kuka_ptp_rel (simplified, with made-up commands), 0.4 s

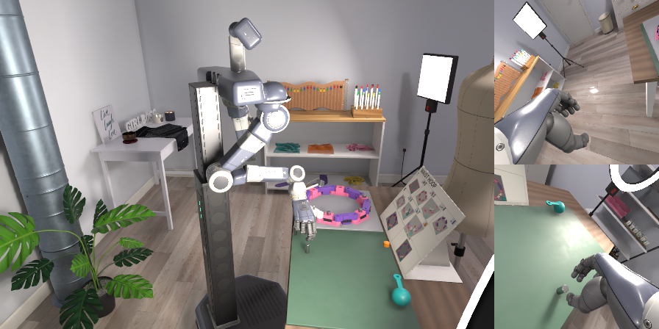R joints 12 -40 -6 119 -41 -83 98, 172 -318 94, 0 0 -100, -14 -99 0, 29, tips 15 25 124, 24 69 125, 6 69 125, -10 40 66, -21 39 59. L joints 33 13 39 109 26 -103 -59, 303 471 212, 0 0 -100, -100 -8 0, 49, tips 15 -15 124, 21 -79 125, 4 -79 125, -12 -79 122, -28 -81 109. Torso joints 693. Base. Camera -400 -1278 849, 31 87 -38, 94 -35 -4

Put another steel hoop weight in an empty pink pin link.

R: PTP_REL {A1 0.22, A2 0.10, A3 0.35, A4 -1.07, A5 0.21, A6 0.86, A7 0.50}
R: GRIP(29.5)
L: GRIP(48.8)
